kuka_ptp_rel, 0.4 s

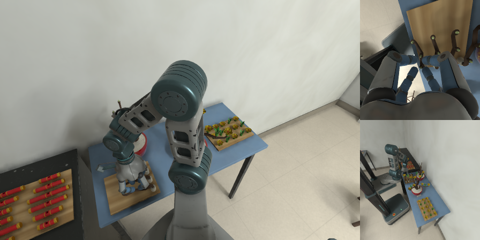R joints 46 -73 0 144 -6 41 107, 352 -1 118, -11 3 -99, 22 -97 -6, 24, tips 0 -22 156, 20 0 155, 0 21 155, -20 0 155. Torso joints 594. Base. Head -45 44. Camera -2 105 790, 51 -51 -69, -71 -71 0

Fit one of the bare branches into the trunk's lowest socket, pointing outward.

PTP_REL {A1 9.74, A2 -11.14, A3 10.87, A4 -5.19, A5 0.28, A6 -5.79, A7 0.79}
GRIP(31.3)
SET_thumb({thumb_x 0.0, thumb_y -6.9, thumb_z 3.3})
SET_index({index_x 10.5, index_y 0.0, index_z 4.8})
SET_middle({middle_x 0.0, middle_y 10.7, middle_z 4.8})
SET_ring({ring_x -11.5, ring_y 0.0, ring_z 4.8})
